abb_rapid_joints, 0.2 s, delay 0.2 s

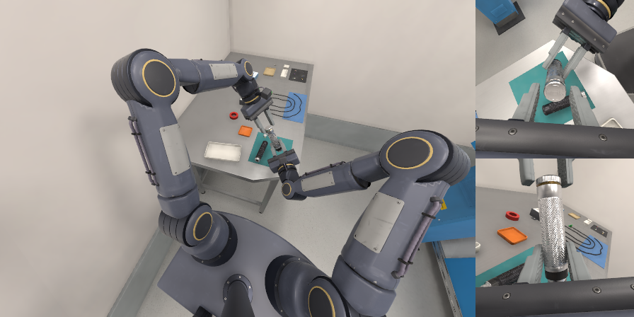R joints -16 56 11 124 -7 -72 125, 498 82 137, 82 57 -9, 54 -69 48, 29. L joints 5 27 6 86 13 68 59, 502 139 214, 0 -57 -82, -89 38 -26, 40. Torso joints 496. Camera 36 33 677, 49 25 -83, 46 -89 0
T_ROB_R: MoveAbsJ [-16.0,55.9,10.6,124.1,-7.3,-72.2,125.1], vmax, fine, tool0;
T_ROB_R: g_MoveTo 29.3;
T_ROB_L: MoveAbsJ [4.7,26.5,6.5,86.0,12.6,67.7,58.7], vmax, fine, tool0;
T_ROB_L: g_MoveTo 39.6;
Set_torso [495.8];

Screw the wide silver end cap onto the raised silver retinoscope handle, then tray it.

T_ROB_R: MoveAbsJ [-16.0,55.9,10.6,124.1,-7.4,-72.3,125.1], vmax, fine, tool0;
T_ROB_R: g_MoveTo 18.2;
T_ROB_L: MoveAbsJ [-2.6,26.5,-4.0,86.1,17.8,68.5,106.4], vmax, fine, tool0;
